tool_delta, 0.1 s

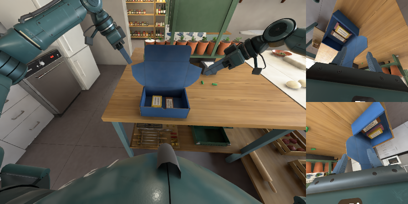R 263 237 437, -56 75 35, -57 -4 -82, 59. L -120 201 479, 37 92 15, -43 2 90, 60. Base. Head 6 46. Camera 471, 0 72 70, 100 0 0

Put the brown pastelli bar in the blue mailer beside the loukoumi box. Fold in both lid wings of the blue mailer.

R496477507483499479500 L495518509510500523500 B500500500
